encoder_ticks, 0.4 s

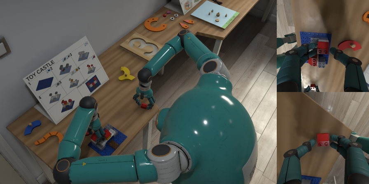R joints 76 64 -75 125 71 -79 -111, 365 -177 20, -1 0 -100, -98 -20 1, 39, tips 0 -29 145, 12 27 146, -12 27 146. L joints 85 56 -67 109 -98 89 65, 450 150 88, -2 3 -100, 99 -10 -2, 36, tips 0 28 145, 12 -26 147, -12 -26 146. Torso joints 442. Base. Camera -56 599 1195, 32 -55 -77, -86 -52 1
2913,2773,1190,3473,2859,1153,780,39,0,-29,145,12,27,146,-12,27,146,3012,2684,1280,3286,929,3065,2788,36,0,28,145,12,-26,147,-12,-26,146,442,0,0,2048

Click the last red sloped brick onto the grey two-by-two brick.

2912,2771,1189,3472,2857,1153,781,27,0,-22,145,12,21,146,-12,22,146,3043,2762,1336,3360,1005,3106,2796,39,0,28,145,12,-28,147,-12,-27,146,442,0,0,2048
